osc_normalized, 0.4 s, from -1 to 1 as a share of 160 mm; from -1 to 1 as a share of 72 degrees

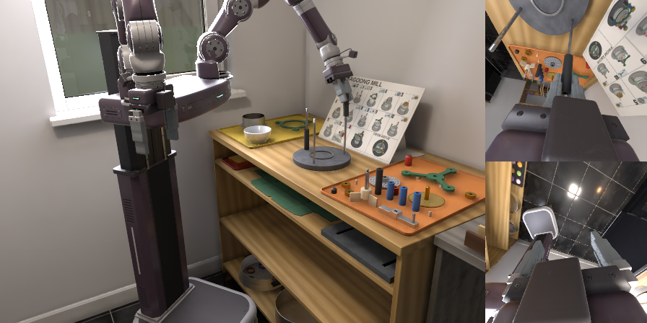R 274 -390 299, 0 0 -100, 0 -100 0, 94. L 485 405 240, 44 -24 -87, 50 87 1, 20. Base. Camera 863 -1041 572, -46 81 -36, 88 48 -5

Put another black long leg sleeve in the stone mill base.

[-0.002, -0.001, 0.000, 0.000, 0.000, 0.000, -1.00, 0.011, -0.004, -0.026, 0.007, 0.021, 0.000, 0.99, 0.000, 0.000, 0.000]
